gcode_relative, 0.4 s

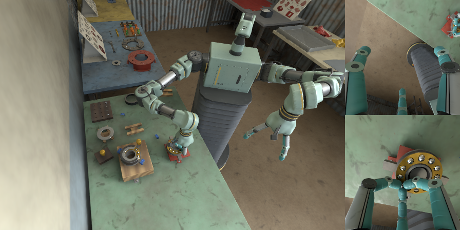R 479 -208 55, 0 1 -100, -97 -25 0, 6, tips 0 -11 132, 9 6 132, -9 6 133. L 543 108 332, 0 0 -100, 0 -100 0, 142, tips 0 82 147, 71 -41 147, -71 -41 147. Base. Camera 1014 -247 928, -66 -4 -75, -15 99 7

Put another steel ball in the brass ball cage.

T1 G91 G1 X-0.1 Y-1.5 Z6.3 A0.0 B0.0 C0.0 S13.0
T1 M100 (thumb) 0.0 -8.6 3.7
T1 M100 (index) 8.3 4.0 3.3
T1 M100 (middle) -8.6 3.8 3.0
